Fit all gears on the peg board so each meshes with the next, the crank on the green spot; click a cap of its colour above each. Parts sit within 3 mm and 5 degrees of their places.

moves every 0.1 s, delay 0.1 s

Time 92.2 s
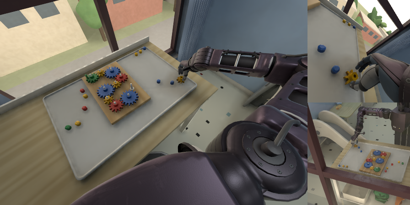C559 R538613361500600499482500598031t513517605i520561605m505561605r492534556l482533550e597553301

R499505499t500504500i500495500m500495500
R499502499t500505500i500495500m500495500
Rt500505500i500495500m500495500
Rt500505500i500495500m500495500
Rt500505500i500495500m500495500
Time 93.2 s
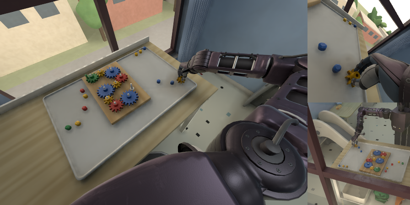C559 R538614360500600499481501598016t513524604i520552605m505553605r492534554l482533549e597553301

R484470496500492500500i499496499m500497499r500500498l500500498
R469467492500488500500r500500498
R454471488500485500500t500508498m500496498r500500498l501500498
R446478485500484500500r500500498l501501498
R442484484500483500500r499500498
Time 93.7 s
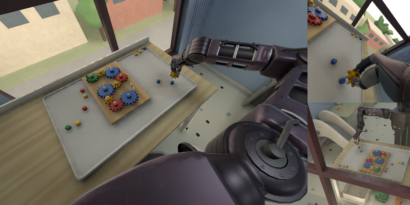C559 R522600356500600500462500593016t513524604i520552605m505553605r492534551l483533546e593551307

R440489483500482500500r499500498l500500498
R440493484500483500500
R440496484500483500500
R440498483500483500500t501509498r500501499l500501499
R440499483500483500500
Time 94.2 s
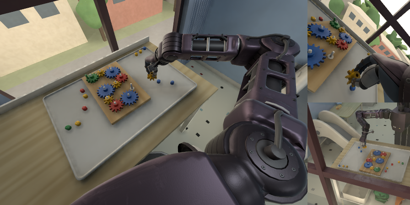C559 R492597348501600500436501577016t513524604i520552605m505553605r491534549l482534544e574552322

R445500484500485501500r500501499
R452500487500487501500i500495499r500501499l500501499
R467500491500491501500t501510497i500495498m499495498
R484501495500495500500r500501499
R496502497i499495498r500501499
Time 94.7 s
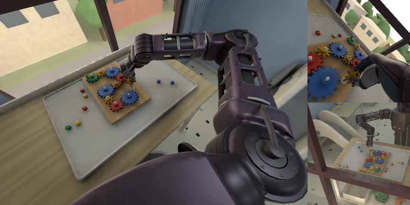C559 R473597343500600499423501564015t513525604i520552605m505553605r492535548l482535543e560553329

R500502499m500495498
Re501482501
hold
hold
hold
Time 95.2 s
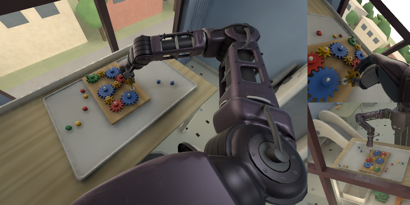C559 R473599343500600499423501563015t513525604i520552605m505553605r492536547l482535543e558549329

R500500499
hold
R500502498501498500500
R501504497501497500500
R501507497
R500508498500499500500
R499507499
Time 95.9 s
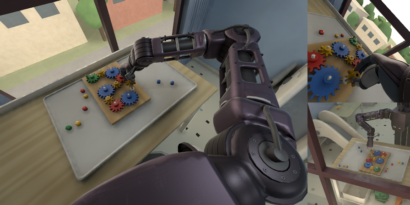C559 R473601343500600500421500561015t513525604i520552605m505553605r492536547l482535543e559551329

R499505500
hold
R500501499
hold
hold
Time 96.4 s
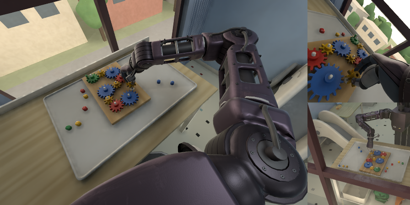C559 R473602343500600500421500561015t513525604i520552605m505553605r492536547l482535543e559552329

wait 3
R500499499
hold
hold
R500506499
R500513499
R500516499
R499514499
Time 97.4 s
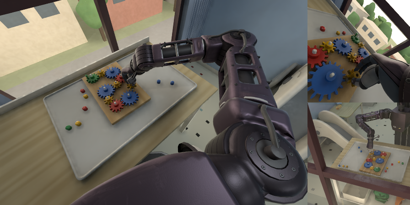C559 R473606343500600500421500561015t513525604i520552605m505553605r492536547l482535543e559554329

R499510499
R499507499
hold
hold
hold
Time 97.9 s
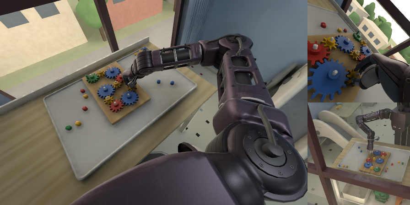C559 R473610343500600500421500561015t513525604i520552605m505553605r492536547l482535543e559556329

R500499499t500505499i499497499m500497499
Rt500499500i500499500m500499500
R500498499t500498500i500502500m500502500
R500496499t500496500i500504500m500504500
R501489499t500490500i500512500m500512500r500500501l500500501
R506483501500501500500t500490500i500513500m500513500r500497503l500500503e508489498
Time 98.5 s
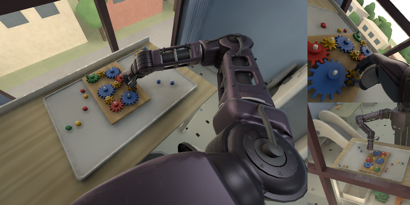C559 R473609343500600500421500561020t513522604i520554605m505554605r492536547l482535543e559556329

R523486505500503500500m500509500r500498505l500499503e523488493
R541493509500504500500i500504500r500499503l501498505
R554499511500505500500r500500502l500499503
R558499513500506500500r500500502
R559501513500507500500l500500501
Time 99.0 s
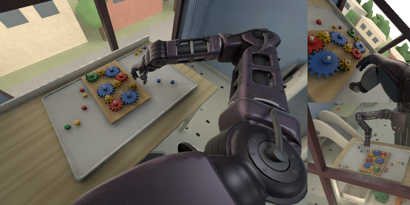C559 R490603347500600500425500566042t513512604i520566605m505566605r492534552l482533548e577551321

R560501514500507499500r500500502e544497466
R560504514500507499500r500500502e539497465
R557507513500506499500l500500501
R546515510500505500500r500500502
R533519508500504500500
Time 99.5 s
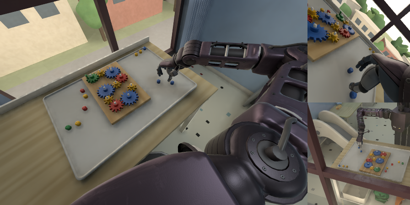C559 R519606354500600500433500574042t513512604i520566605m505566605r492534554l482533549e595552305

R517516504500503500500l501499501
R506509501
hold
hold
hold
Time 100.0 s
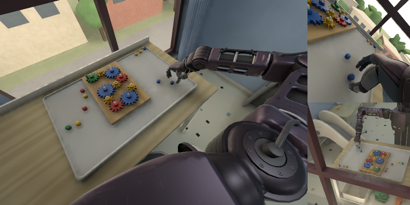C559 R526612355499600500435500576042t513512604i520566605m505566605r492534556l482532550e596552302

R499504500t500505500i500495500m500495500
R499509500
R499512500t500505500i500495500m500495500
R499512500t500504500i500495500m500495500
R499510499t500504500i500495500m500495500
